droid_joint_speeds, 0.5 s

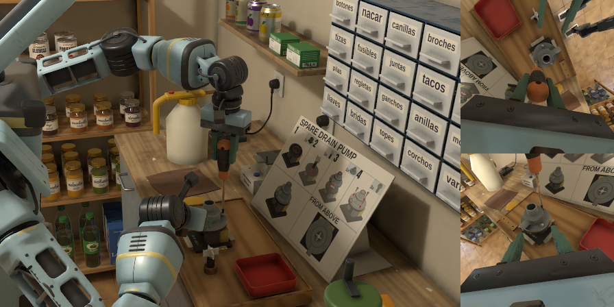R joints 40 43 -46 129 -138 55 16, 426 -76 156, 55 65 -53, 76 -65 0, 55. L joints 116 2 -103 60 -67 89 103, 515 -5 273, -1 1 -100, -73 69 1, 33. Torso joints 517. Base. Camera 79 -1225 877, 32 85 -42, 94 -33 3

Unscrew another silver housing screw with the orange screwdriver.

[0.00, 0.00, 0.00, 0.00, 0.00, 0.00, 0.00, 0.50, -0.10, 0.05, 0.19, 0.04, -0.19, 0.11, -2.21, 1.00, 0.000, 0.000, 0.000, 0.000]
